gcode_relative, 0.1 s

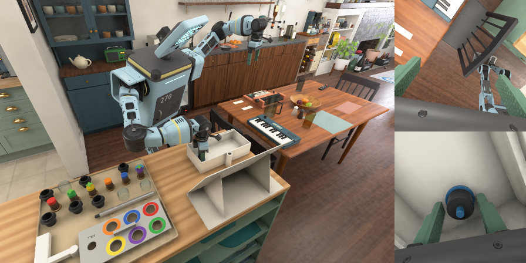R 466 -182 32, 0 0 -100, 74 -68 0, 48. L 425 440 389, 0 0 -100, 0 -100 0, 110. Base. Camera 899 -830 756, -47 66 -58, 81 59 1

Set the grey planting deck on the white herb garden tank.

T1 G91 G1 X-0.1 Y0.0 Z9.9
